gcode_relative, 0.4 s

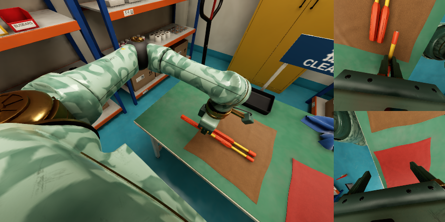R 382 -301 952, 0 0 -100, 100 1 0, 110. L 420 64 873, -1 0 -100, -100 -3 1, 9. Base. Head 40 53. Camera 166 47 1267, 47 39 -80, 64 -77 0

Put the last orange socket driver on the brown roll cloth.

T2 G91 G1 X26.2 Y-64.5 Z0.9 A-0.1 B0.0 C-0.5 S0.1
